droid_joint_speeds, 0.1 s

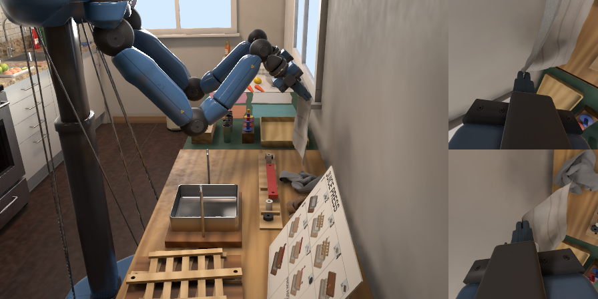R joints -11 31 107 -11 -94 105, 688 -145 329, 71 -6 -70, -69 14 -71, 3. L joints -11 37 97 -1 -89 -89, 728 88 329, 70 -12 -71, -70 12 -71, 2. Torso joints 719. Base. Camera 232 -1426 709, 12 91 -40, 99 -14 -3

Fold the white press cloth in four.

[-0.01, -0.03, 0.04, -0.01, -0.01, 0.00, 0.95, 0.01, -0.02, 0.02, 0.01, 0.00, -0.01, 0.94, 0.083, 0.000, 0.000, 0.00]
